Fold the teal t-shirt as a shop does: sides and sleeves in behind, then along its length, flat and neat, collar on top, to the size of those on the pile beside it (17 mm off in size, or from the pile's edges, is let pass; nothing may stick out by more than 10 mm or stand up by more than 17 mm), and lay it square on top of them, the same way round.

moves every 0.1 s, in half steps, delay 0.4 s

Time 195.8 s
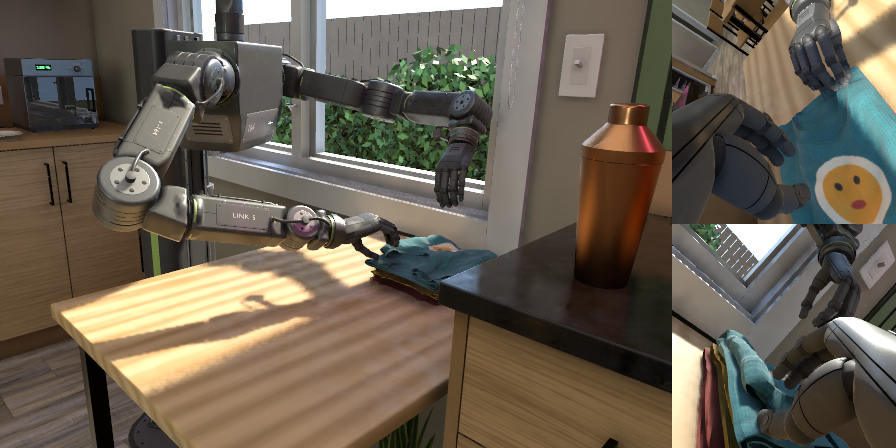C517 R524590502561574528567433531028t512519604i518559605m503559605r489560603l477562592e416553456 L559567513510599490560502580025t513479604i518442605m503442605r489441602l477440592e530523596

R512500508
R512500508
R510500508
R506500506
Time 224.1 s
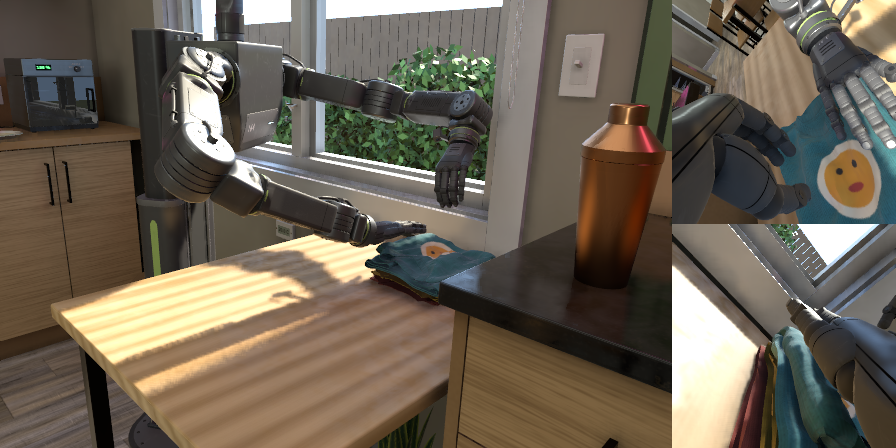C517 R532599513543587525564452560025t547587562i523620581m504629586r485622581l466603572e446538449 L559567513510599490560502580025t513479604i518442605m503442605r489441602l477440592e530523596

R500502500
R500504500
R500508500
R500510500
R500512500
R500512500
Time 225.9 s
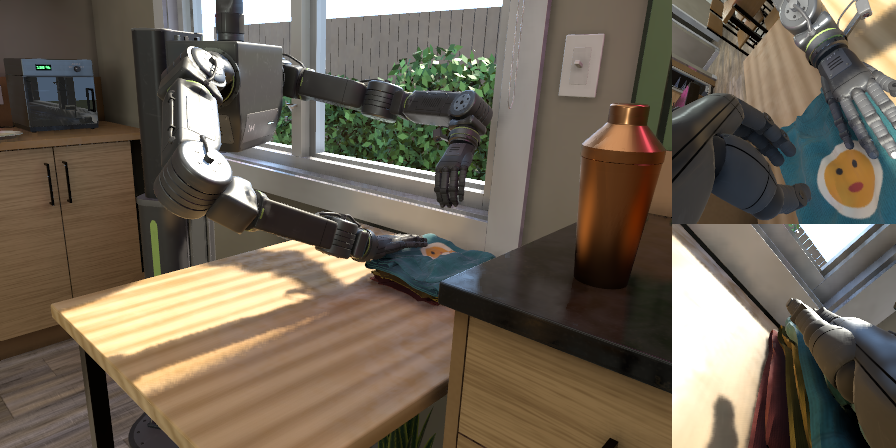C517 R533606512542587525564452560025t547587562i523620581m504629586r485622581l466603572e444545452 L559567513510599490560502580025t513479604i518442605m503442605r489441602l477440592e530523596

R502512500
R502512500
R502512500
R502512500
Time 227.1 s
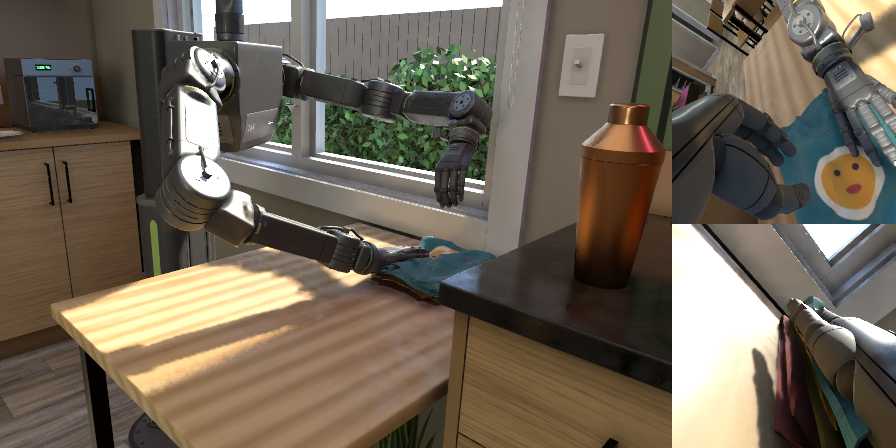C517 R534612511543587525564451560025t547587562i523620581m504629585r485622581l466603572e443551455 L559567513510599490560502580025t513479604i518442605m503442605r489441602l477440592e530523596

Rl500500501
hold
Rm500499501
hold
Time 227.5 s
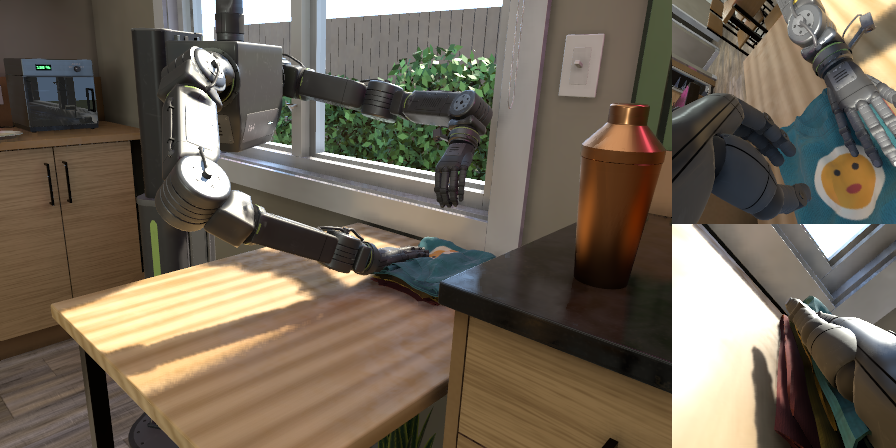C517 R534612511543587525564451560026t547587562i522621581m504629585r485622581l466603571e443551455 L559567513510599490560502580025t513479604i518442605m503442605r489441602l477440592e530523596

Rl500501499
Ri500499500
hold
Ri500498501
Ri500498501m499500501
R500496502i500498502
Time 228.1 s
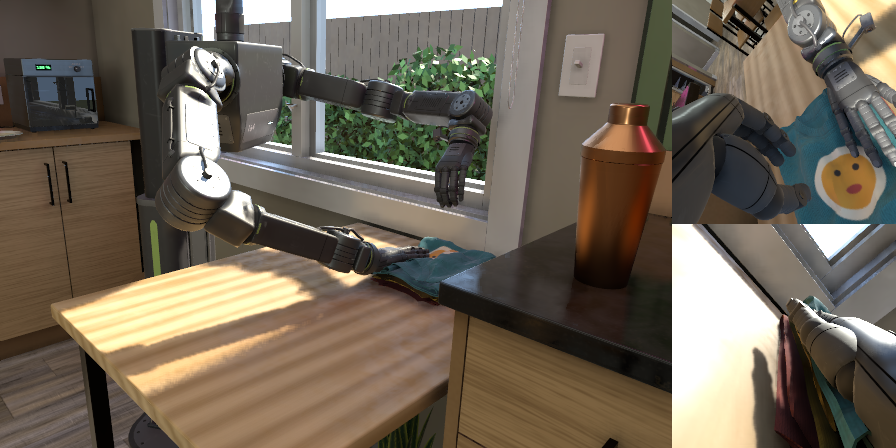C517 R534612511543587525564451560026t547587562i522622580m504629585r485623580l466604571e443551455 L559567513510599490560502580025t513479604i518442605m503442605r489441602l477440592e530523596

R500490502i500498502
R500480502i500497503m500500501
R498472502i500498502m500501499
R498464502i500499501
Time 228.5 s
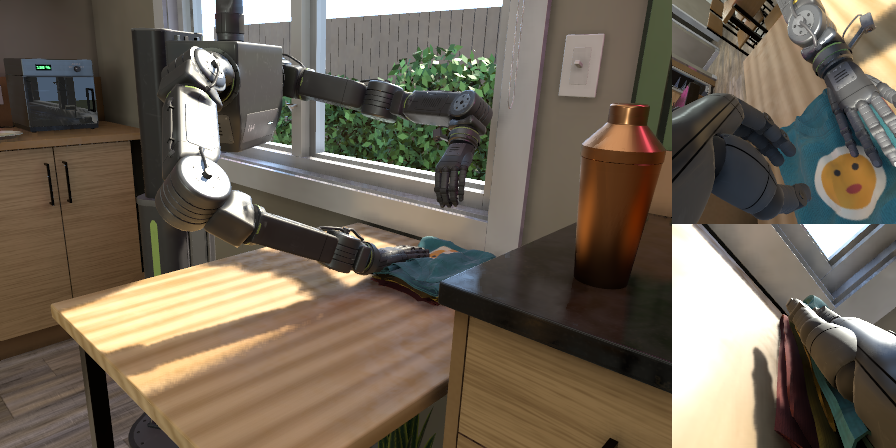C517 R534612511543587525564452560025t547587562i522620581m504629585r485623580l466605570e443551455 L559567513510599490560502580025t513479604i518442605m503442605r489441602l477440592e530523596

R500460504i500501500m501502498
R502456506
R504456508
R506456512i500502498m500501499
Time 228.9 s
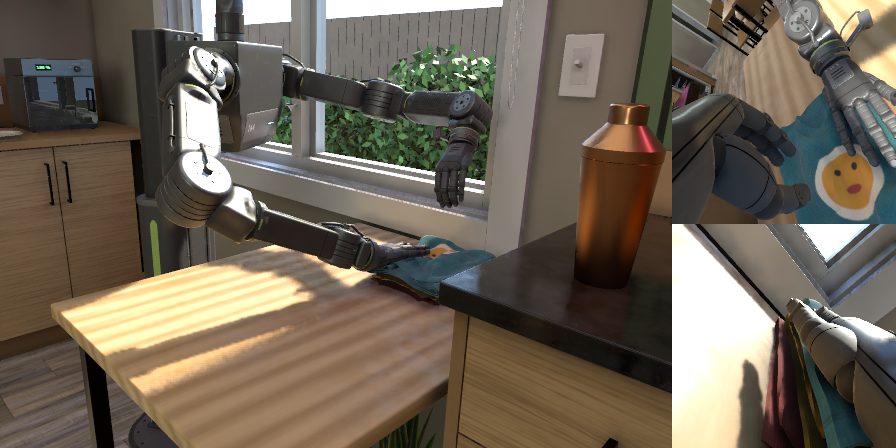C517 R535609511543587525564452560024t547587562i522618583m503629587r485623580l466605570e444549454 L559567513510599490560502580025t513479604i518442605m503442605r489441602l477440592e530523596

R510460516
R516466520
R520474526
R524482532
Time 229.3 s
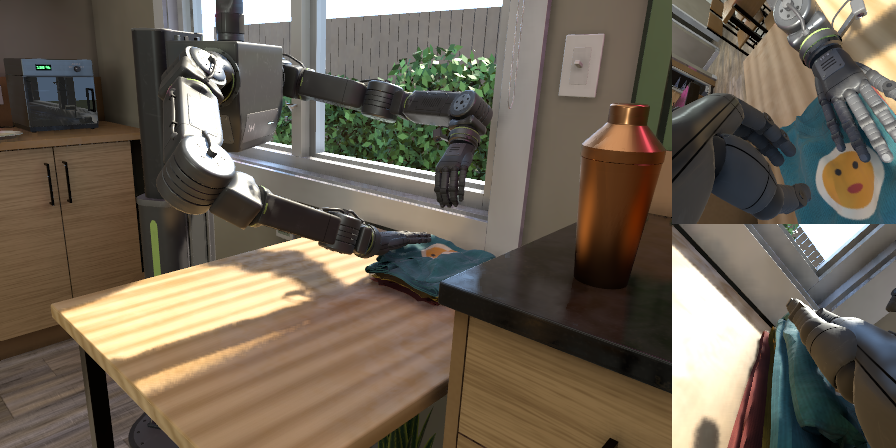C517 R535602511543587525564452559025t547587562i523619583m504630585r485623580l466605570e446542450 L559567513510599490560502580025t513479604i518442605m503442605r489441602l477440592e530523596

R526488536
R528492538
R528498538
R524500536
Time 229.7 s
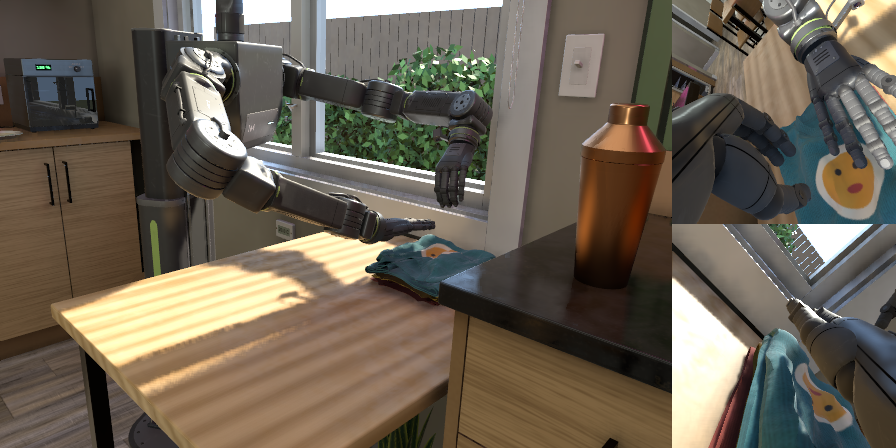C517 R537596514543587525564452559026t547587562i523620581m504630584r485623580l466605570e451536449 L559567513510599490560502580025t513479604i518442605m503442605r489441602l477440592e530523596

R522504530
R516504524
R512504520
R508504512
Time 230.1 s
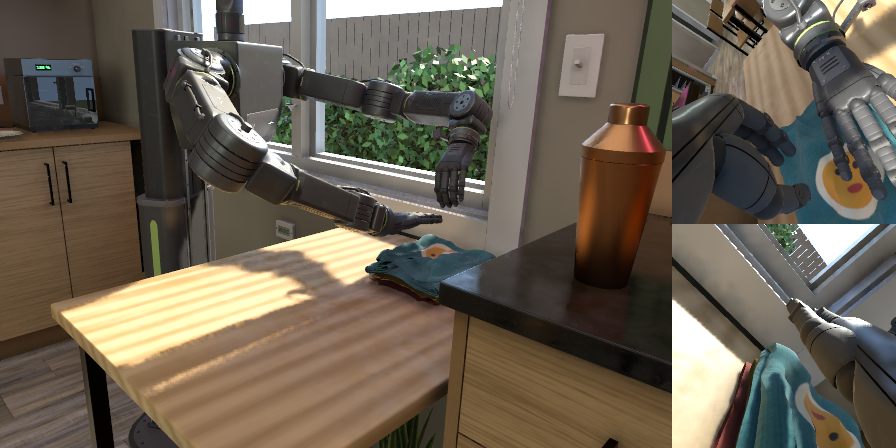C517 R542595520542587525564452560026t547587562i523620581m504631584r485623580l466605570e459535452 L559567513510599490560502580025t513479604i518442605m503442605r489441602l477440592e530523596

R504502508
hold
R500500504
hold
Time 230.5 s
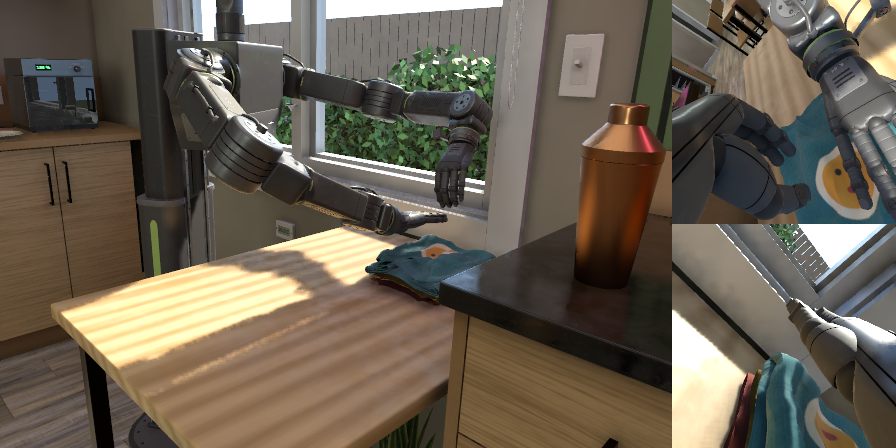C517 R546596525542587525564452560026t547587562i523620581m504631584r485623580l466605570e464536454 L559567513510599490560502580025t513479604i518442605m503442605r489441602l477440592e530523596

hold
R498498502
hold
hold
hold
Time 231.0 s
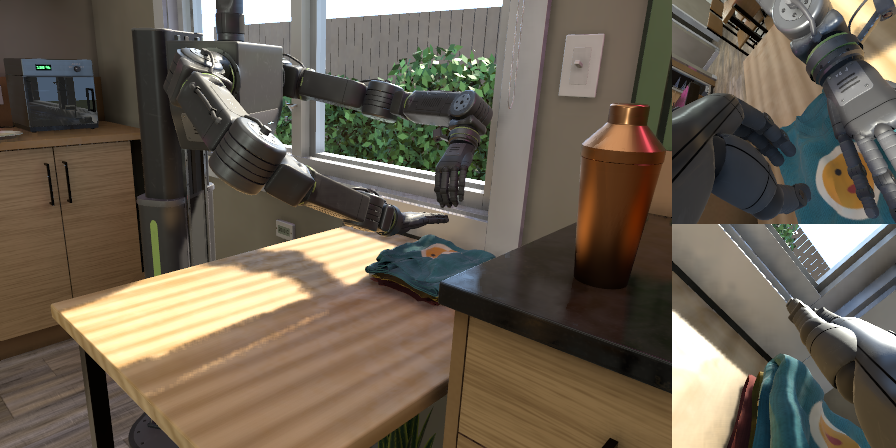C517 R547597525542587525564452560026t547587562i523620581m504631584r485623580l466605570e465536455 L559567513510599490560502580025t513479604i518442605m503442605r489441602l477440592e530523596

R498500502
R498502502
R500504502
R500508502
R502510502
R502512500
R500512500
R500512502
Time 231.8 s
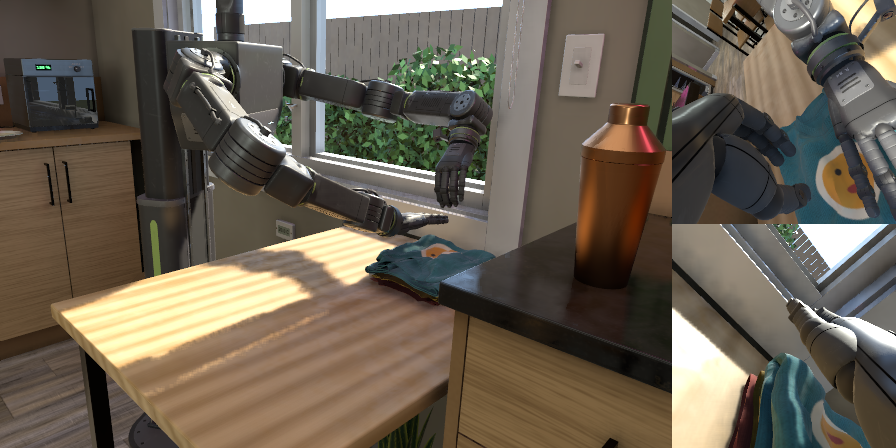C517 R546597525542587525564452560026t547587562i523620581m504631584r485623580l466605570e464537455 L559567513510599490560502580025t513479604i518442605m503442605r489441602l477440592e530523596

R500512502
R500512502
R500514502
R502512502
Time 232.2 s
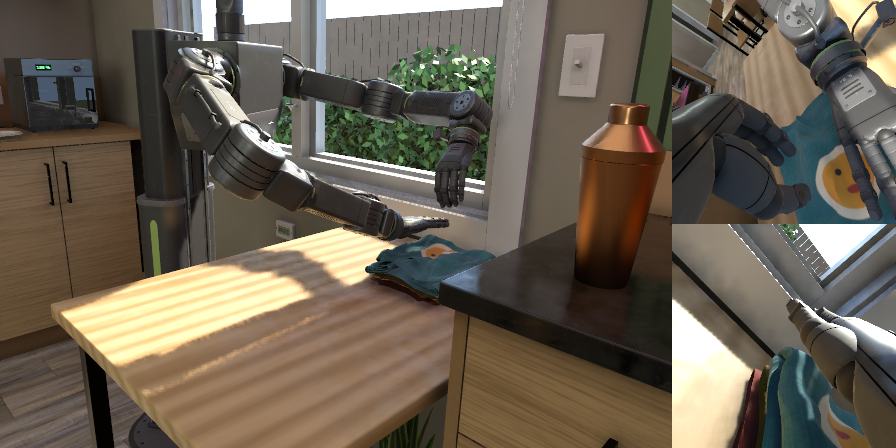C517 R547599525542587525564452560026t547587562i523620581m504631584r485623580l466605570e464539456 L559567513510599490560502580025t513479604i518442605m503442605r489441602l477440592e530523596

R502514500
R502512500500500500500
R502512502
R500512502
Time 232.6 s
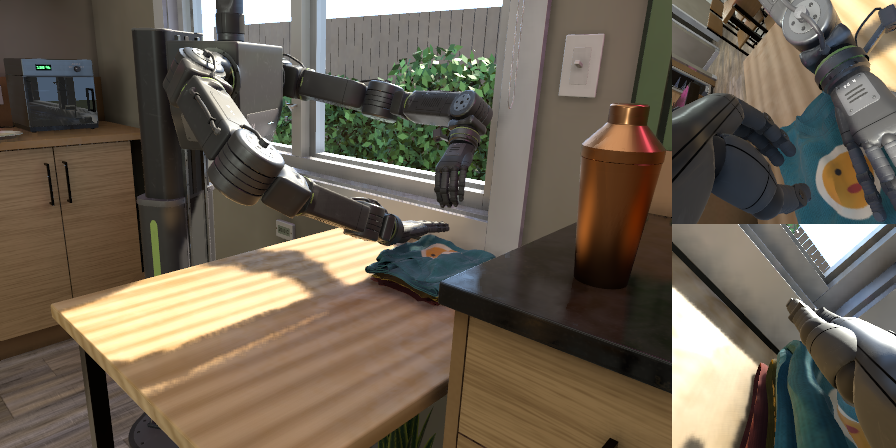C517 R547602525542587525564452560026t547587562i523620581m504631584r485623580l466605570e464541457 L559567513510599490560502580025t513479604i518442605m503442605r489441602l477440592e530523596

R502512500
R500512502
R500512502
R500512502
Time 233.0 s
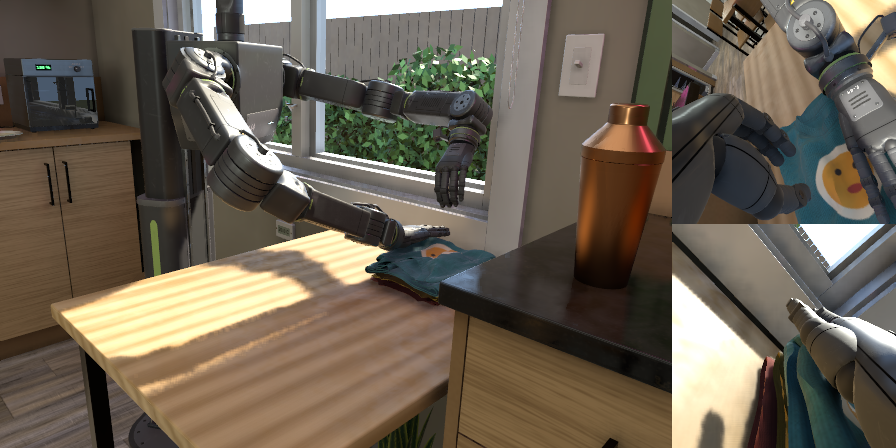C517 R548604525542587525564452560026t547587562i523620581m504631584r485623580l466605570e463544458 L559567513510599490560502580025t513479604i518442605m503442605r489441602l477440592e530523596

R502512500
R502512500
R500514500
R500514500
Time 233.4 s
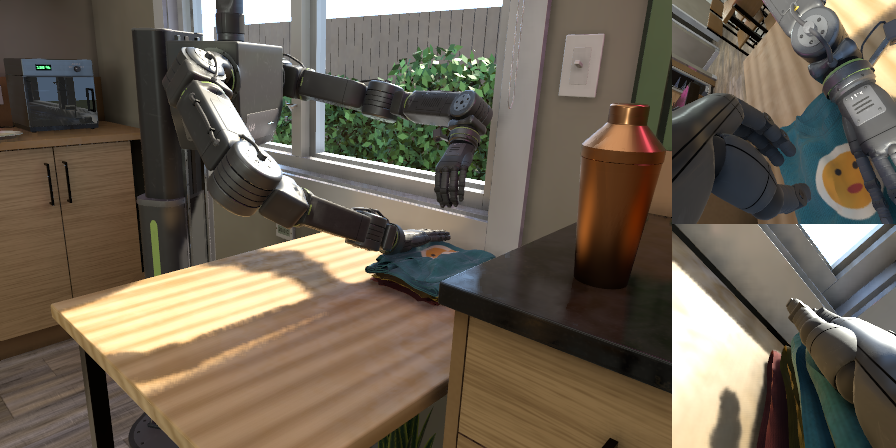C517 R548607525542587525564452560026t547587562i523620581m504631584r485623580l466605570e463546459 L559567513510599490560502580025t513479604i518442605m503442605r489441602l477440592e530523596

R500512502
R502512502
R502510502
R502510502
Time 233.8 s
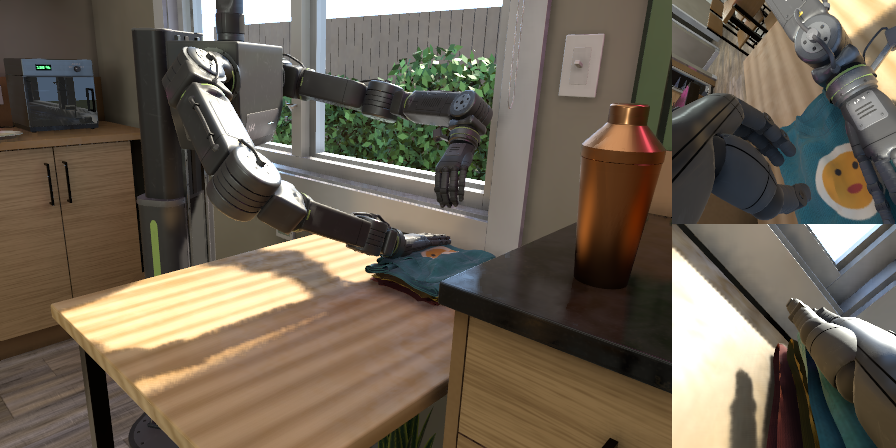C517 R548609525542587525564452560026t547587562i523621581m504631584r485623580l466605570e462549460 L559567513510599490560502580025t513479604i518442605m503442605r489441602l477440592e530523596

R500506502
hold
hold
hold
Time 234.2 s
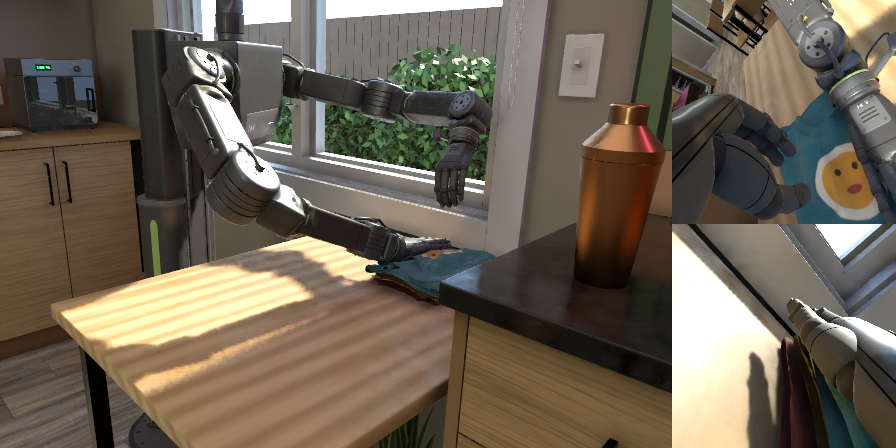C517 R549611525542587525564452560026t547587562i523621581m504631584r485623580l466605570e462551461 L559567513510599490560502580025t513479604i518442605m503442605r489441602l477440592e530523596

Ri500500501
Rl500499500
hold
Rt499500500i499500500l500498501
Ri500501499l500498502
